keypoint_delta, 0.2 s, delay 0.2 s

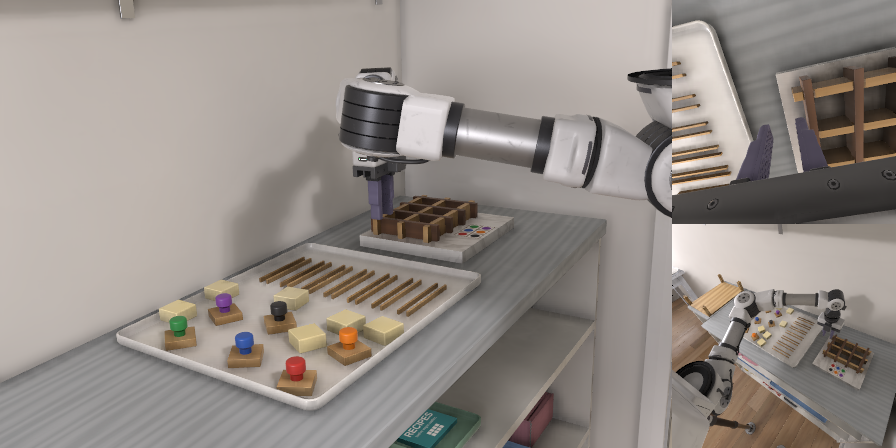R 64 357 1244, 0 100 0, 57 0 82, 27. Base. Camera 435, -2 29 96, 100 6 0

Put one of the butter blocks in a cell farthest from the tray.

R445490415489501481511501521 B500500500
